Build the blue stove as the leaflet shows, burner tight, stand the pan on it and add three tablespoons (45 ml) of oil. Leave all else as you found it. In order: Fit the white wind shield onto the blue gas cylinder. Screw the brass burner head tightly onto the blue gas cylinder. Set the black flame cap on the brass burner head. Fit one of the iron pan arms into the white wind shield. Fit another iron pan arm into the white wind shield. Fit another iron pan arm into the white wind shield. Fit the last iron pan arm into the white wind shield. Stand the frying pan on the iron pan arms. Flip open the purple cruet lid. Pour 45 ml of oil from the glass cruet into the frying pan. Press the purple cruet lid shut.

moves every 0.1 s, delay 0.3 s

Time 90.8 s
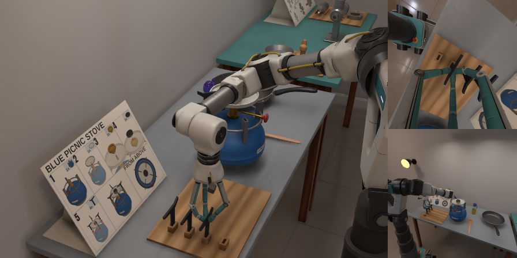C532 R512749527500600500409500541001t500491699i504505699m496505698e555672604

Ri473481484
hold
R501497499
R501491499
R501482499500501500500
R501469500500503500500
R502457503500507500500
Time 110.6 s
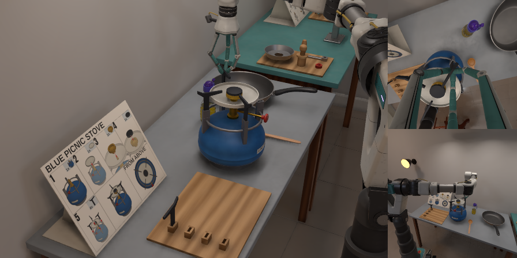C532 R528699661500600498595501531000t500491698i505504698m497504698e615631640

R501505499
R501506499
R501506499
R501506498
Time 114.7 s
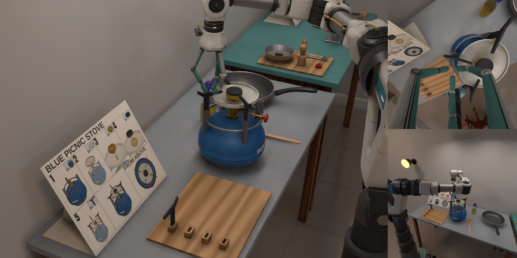C532 R515697618499600499600501508021t500483700i514508699m485509700e603635638

R479524430500513500500
R479525430500514500500
R479527430500513500500
R479528431500513500500
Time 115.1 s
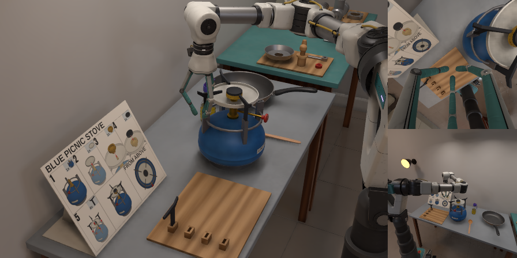C532 R507704594500600500600500493021t500483700i514508699m485509700e588640634

R479530432500512500500
R479531433500512501500
R480534434500511501500
R481536436500511501500
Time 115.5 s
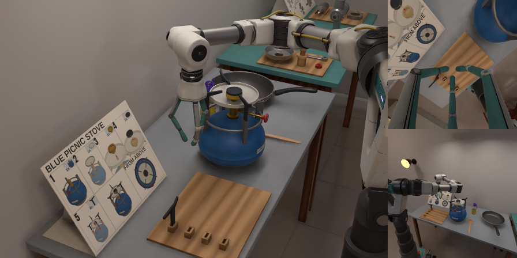C532 R499714570500600500597500477021t500483700i514508699m485509700e571647626

R483540443500509500500
R485541452499507500500
R491536468
R496528482500502501500
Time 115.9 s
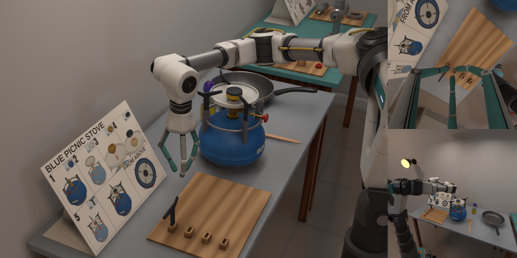C532 R492726548500600500593500465021t500483700i514508699m485509700e556655613

R499516493
hold
hold
hold
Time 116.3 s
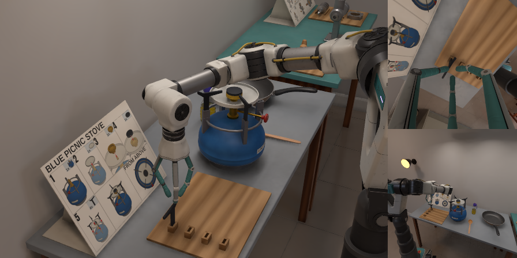C532 R489738537500600500592500460021t500483700i514508699m485509700e549663603

hold
hold
R501499499
R501499500
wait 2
R501499499
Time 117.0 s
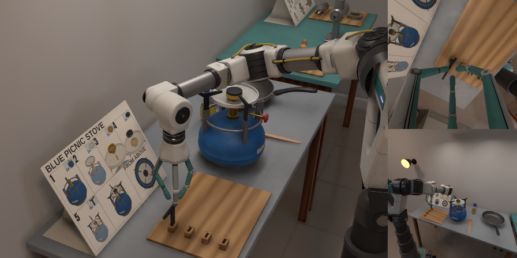C532 R489739537500600500592500460021t500483700i514508699m485509700e549663602

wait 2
R499510502500501500500
R498520504
R498525504
R499521501
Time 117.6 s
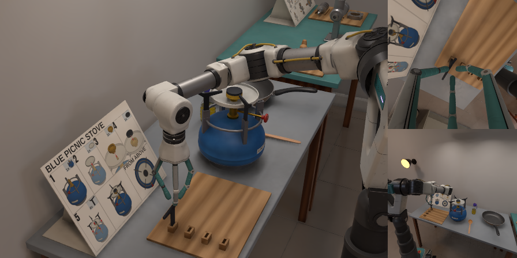C532 R489740538500600500592500460021t500483700i514508699m485509700e549663603

R500513499
R501506499
hold
Rt500503500i498499500m503498500
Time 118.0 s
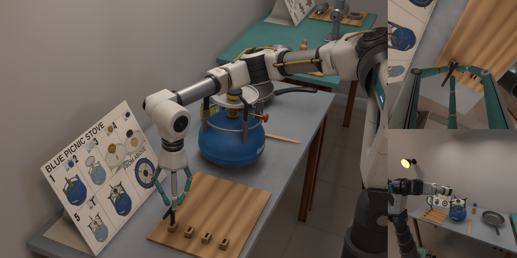C532 R488748539500600500591500459021t500483700i514508699m485509700e550666602

Rt500505500i496498500m505497500
Rt500505500m505497500
Rt500505500i496498500m505497500
Rt500505500i496498500m505497500
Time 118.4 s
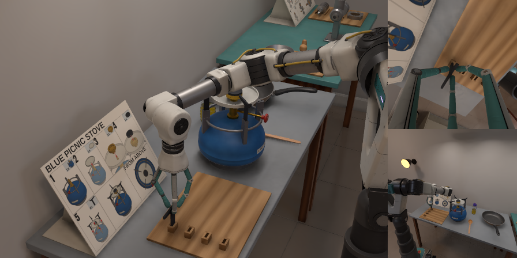C532 R488749539500600500591500459018t500485700i513508699m487508700e550667602

Rt500501500i496497500m505497500
Ri496497500m500499499
Rt500500499i496496500
Ri495496499
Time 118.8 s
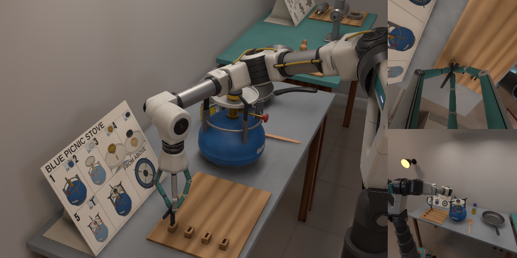C532 R488749539500600500591500459008t500490700i509506700m492506700e550667602

Rt500505498i495496498m505496498
Rt500515494i485490492m517490493
Rt500524490i476485486m526484487
Rt500526489i472482483m527483485
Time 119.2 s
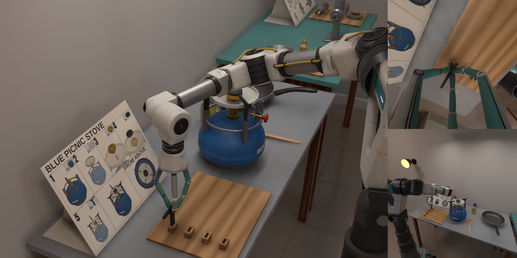C532 R488749539500600500591500459006t500488700i505504700m492505699e550667602

Ri473482484m528483484
Rt500524490
Rm527483485
Ri472482484
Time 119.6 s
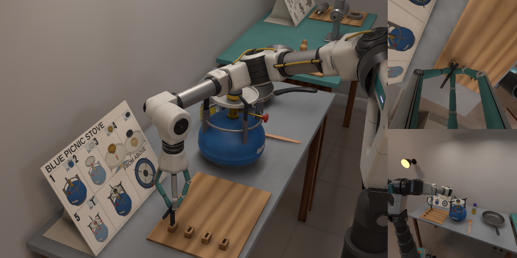C532 R488749539500600500591500459001t500491698i503504699m496504698e550667602

hold
R501497499
R501491499
R500482499
R500467499500501500500
R501453500500502500500
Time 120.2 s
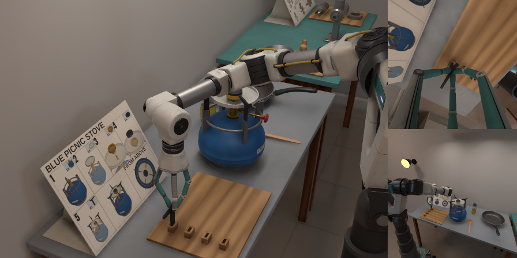C532 R488748539500600500591500459000t500491698i503504699m496504698e550667602

R504438503500504500500
R507428508500506500500e500468516
R512425514500507500500
R517426521500508499500
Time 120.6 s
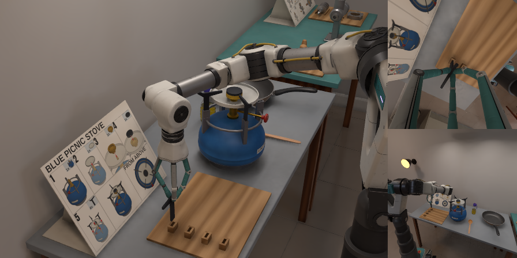C532 R488737539500600500591500458000t500491698i503504699m496504698e550663603

R521429527500509499500
R524431533500510499500
R527435537500510500500e527461531
R530439541500510500500e534454534
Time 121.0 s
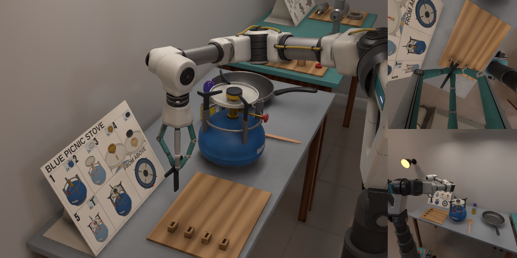C532 R492712545499600500587500450000t500491698i503504699m496504698e551653609

R533443544501511499500e541455535
R535447547500511499500e543466530
R536450549500511499500e547476528
R537454552500511499500
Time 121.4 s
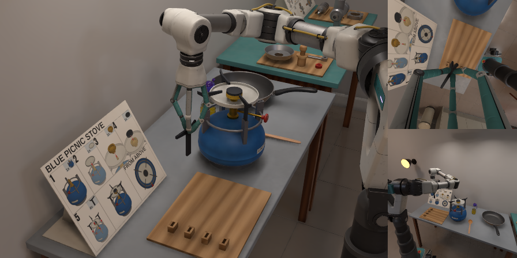C532 R501691558499600500580501440000t500491698i503504699m496504698e559640620

R539458554500511499500
R540462555501512500500
R541466557501512500500
R542470558501511499500
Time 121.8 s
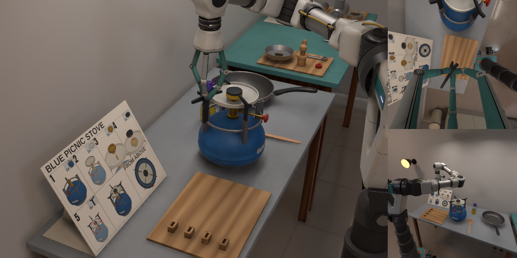C532 R513674576499600499571500430000t500491698i503504699m496504698e575630630

R543475560500511499500
R542480558500510499500
R535487546500508500500
R525492532501506500500
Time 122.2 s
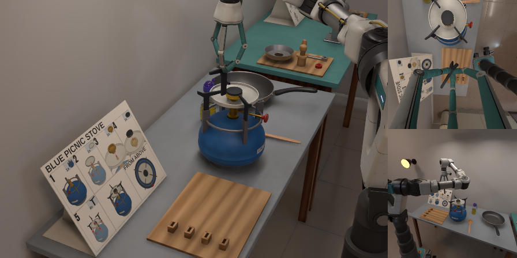C532 R526663596499600500561500421000t500491698i503504699m496504698e594626637

R517497521501504500500
R513498517501503499500
R513498517501503499500
R514497517501503500500e522497500
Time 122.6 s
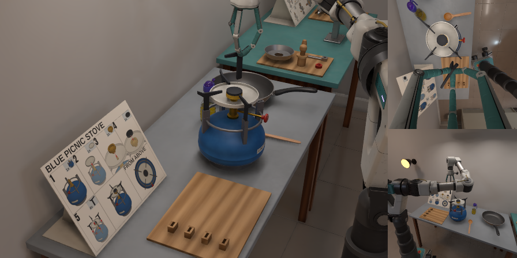C532 R538659612499600499553500415000t500491698i503504699m496504698e611626639

R515499519501504500500
R518503524500504500500e530501499
R522507529500505500500e533505498
R524509532500505500500
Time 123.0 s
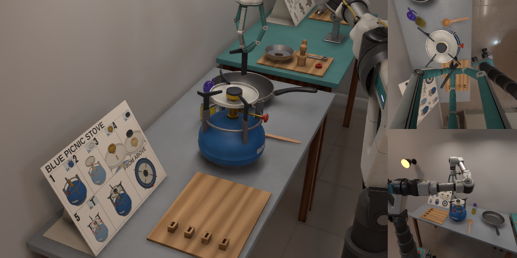C532 R542659619500600500550500413000t500491698i503504699m496504698e617626640

R527516536500506500500
R530528541500507500500
R530545540501508500500
R527558535501508500500
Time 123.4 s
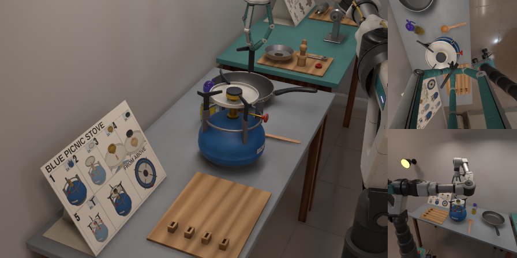C532 R549662629500600500545500411000t500491698i503504699m496504698e627626639

R519562523501507500500
R511559513e521514495
R505547505
R501532500500501501500
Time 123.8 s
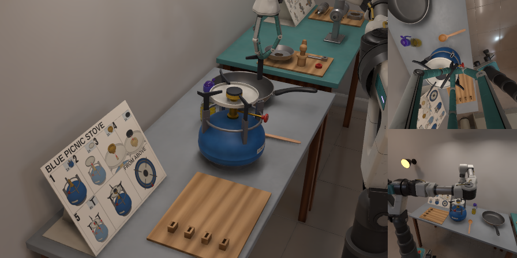C532 R558678643500600500537500407000t500491698i503504699m496504698e643625636

R501518498e504510500
R501507498e502507500
Re501505501
hold
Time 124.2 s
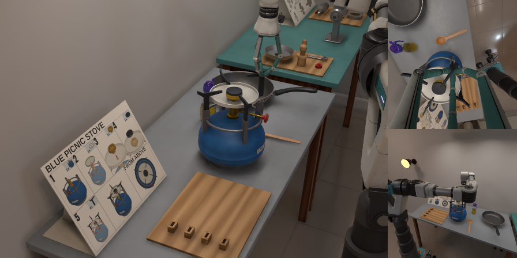C532 R560694645500600500534500406000t500491698i503504699m496504698e648629635

hold
R500498498
R501499497500500501500
R501500495500500502500
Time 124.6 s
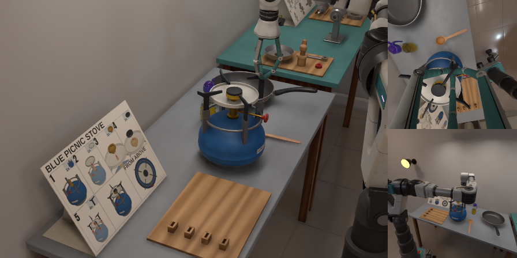C532 R560695645500600500534500406000t500491698i503504699m496504698e648630635

R502502494500499502500
R502503495500499502500
R502505497
R501505498
R501506498
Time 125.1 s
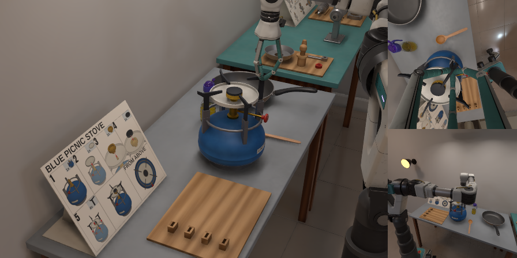C532 R560696644498600500534500406000t500491698i503504699m496504698e649630634

R500505498
R500506499
R501505499
R501506499
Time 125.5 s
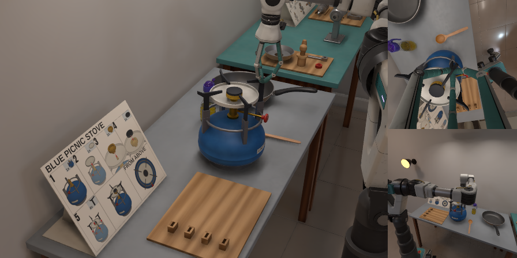C532 R560698644497600500535501406000t500491698i503504699m496504698e650631634

R501505498
R501506498
R500505499
R501505499
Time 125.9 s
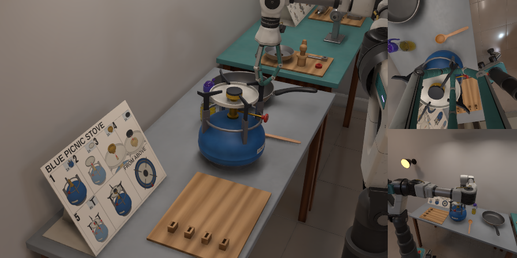C532 R560701644497600500534501406000t500491698i503504699m496504698e651630634

R501505499
R501505498
hold
hold
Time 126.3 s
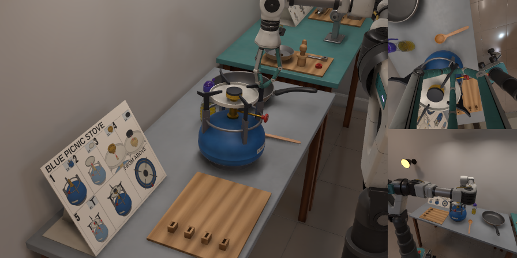C532 R560703644497600500534501406000t500491698i503504699m496504698e651630634

R501498499
hold
hold
R500499499
hold
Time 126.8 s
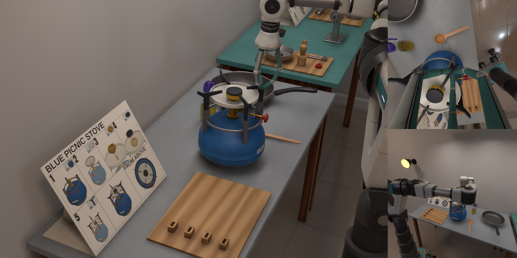C532 R560704644497600500534501406000t500491698i503504699m496504698e651630634

hold
Rt500518493i479486488m521487489
Rt500506498i493495497m507495497
Rt500499500i501500500m499500500
Rt500499500i501501500m499501500
Rt500499500i501501500m499501500
Rt500499500i501501500m498501500
Rt500494500i506503500m494503500
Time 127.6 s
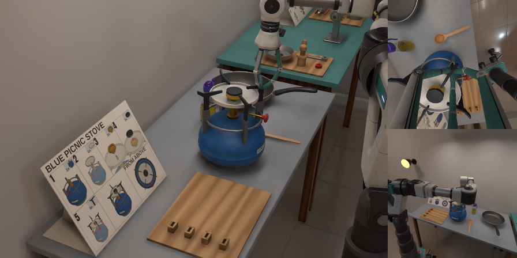C532 R560704644497600500534501406004t500488699i505505699m495505699e651630634

Rt500493500i509504500m493503500
Ri508503500m494502500
Rt500500501i504501500m496501501
hold
hold
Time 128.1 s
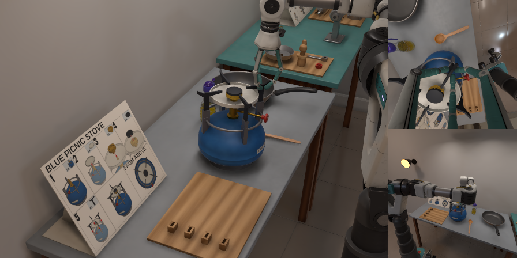C532 R560704644497600500534501406017t500483699i511508699m489508699e651630634

R501497498
R501491498
R500483498t500497500i503501500m497501500
R498473499502498502500t500492500i507504500m493504500
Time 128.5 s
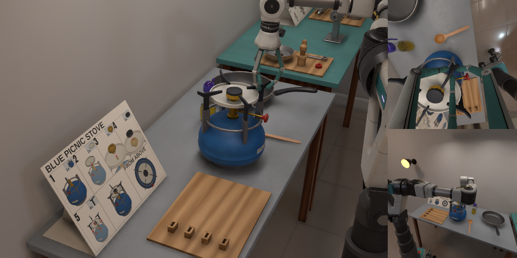C532 R560704644497600500534501406022t500482700i515509699m485509699e651630634

R494467500505495506500t500487500i512506500m488507500
R484465504511489513500t500486500i513507500m487507500
R473466508516483521500m491505500
R464470512520478529500
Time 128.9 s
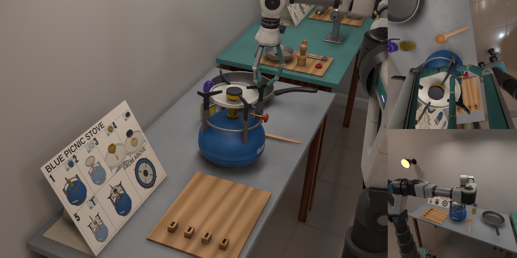C532 R560700644497600500535501406029t500479700i518510699m482510700e651630634

R460474514521475534500
R459478515519474538500e541528476
R459481516516473540500e538535475
R457484518512474541500e525544479
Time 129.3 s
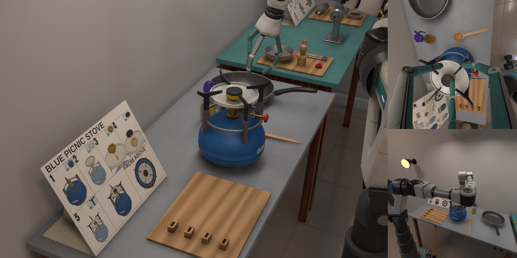C532 R550688648475596513548524415057t500465700i530517699m470517700e657631631

R456486521510476540500e509551485
R458488522507480535500e493557492
R463491520504484529500e481558496
R474494513502490519500
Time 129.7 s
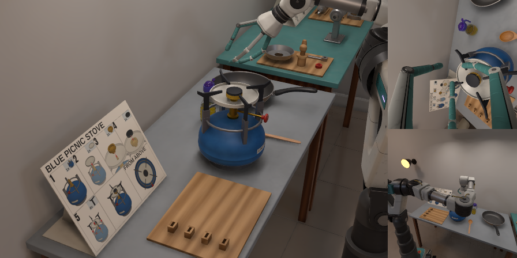C532 R533680653432572514551561440058t500465700i531517699m469518700e669640624

R486496506
R495497500
R500498498501500501500
hold
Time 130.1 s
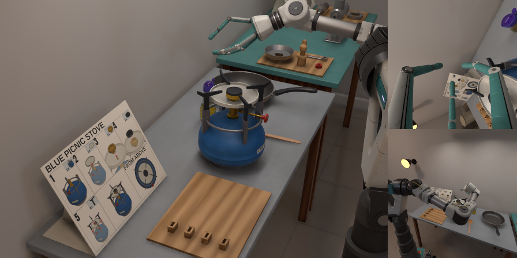C532 R518675659410543501537580453058t500465700i531517699m469518700e665657622

hold
hold
B499498501
B495495502
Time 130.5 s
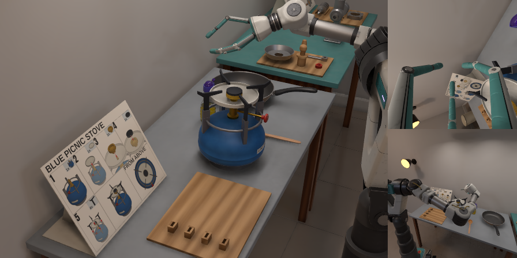C532 R517675659408540500535582454058t500465700i531517699m469518700e664659622

R500499499 B491490504
B487486506
B483481508
B478477510
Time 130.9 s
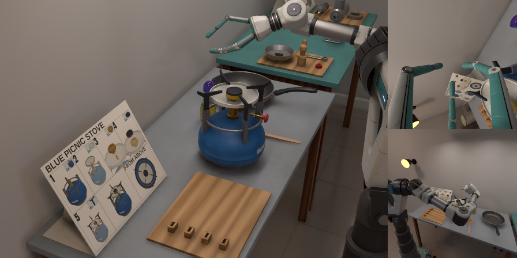C532 R517674659408540500535582454058t500465700i531517699m469518700e665659623

B475473511
B471469513
B468466515
B465462516
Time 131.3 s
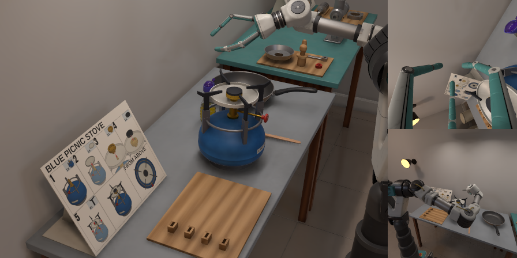C532 R522675664408540497536582455058t500465700i531517699m469518700e669659630

B462459517
B459456519
B457453520
B455450521
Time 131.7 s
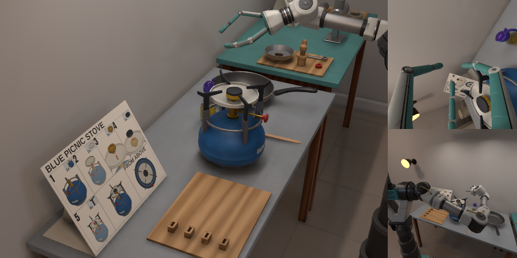C532 R530675673408540493538582457058t500465700i531517699m469518700e678659644

B453448522
B452447523
B451445523
B449444524
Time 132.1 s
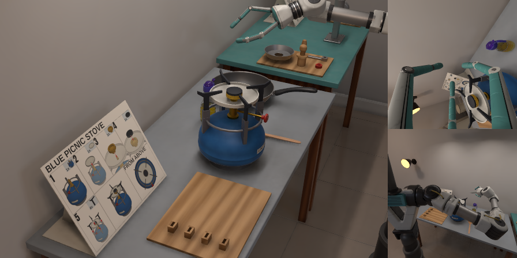C532 R541675685409540488541582459058t500465700i531517699m469518700e690659665

B448443524
B448443524
B448443524
B449443524
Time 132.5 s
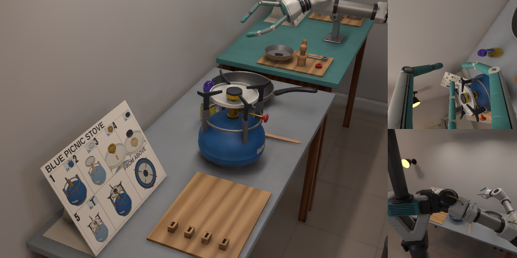C532 R551675699410540482544582462058t500465700i531517699m469518700e701659689

B450444524
B451445523
B451447522
B453449522
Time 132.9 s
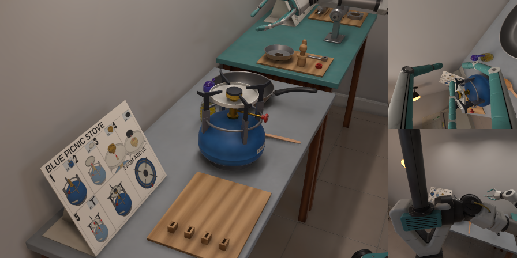C532 R562675715411539475546582465058t500465700i531517699m469518700e712659715

B455451521
B457453520
B460456518
B463459517
